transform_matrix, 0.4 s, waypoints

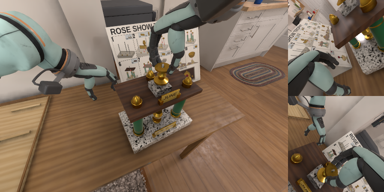R 523 -41 249, 4 -1 -100, 80 60 2, 28, tips 12 18 105, 19 59 106, 5 59 105. L 560 128 130, 1 -1 -100, -69 73 -1, 55, tips 13 -5 105, 20 -73 105, 5 -73 105. Base. Head 0 21. Camera 316 0 373, 68 0 -73, 0 -100 0
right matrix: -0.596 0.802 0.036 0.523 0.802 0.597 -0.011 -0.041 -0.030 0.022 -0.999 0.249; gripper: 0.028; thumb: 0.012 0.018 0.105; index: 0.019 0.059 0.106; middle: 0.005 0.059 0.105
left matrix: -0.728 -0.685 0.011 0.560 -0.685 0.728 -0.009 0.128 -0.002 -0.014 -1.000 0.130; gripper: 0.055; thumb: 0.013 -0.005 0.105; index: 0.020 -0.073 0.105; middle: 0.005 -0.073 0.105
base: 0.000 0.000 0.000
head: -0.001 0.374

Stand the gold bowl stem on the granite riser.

right matrix: -0.597 0.802 0.035 0.523 0.802 0.597 -0.011 -0.041 -0.029 0.022 -0.999 0.241; gripper: 0.013; thumb: 0.013 0.029 0.102; index: 0.019 0.053 0.104; middle: 0.005 0.054 0.103
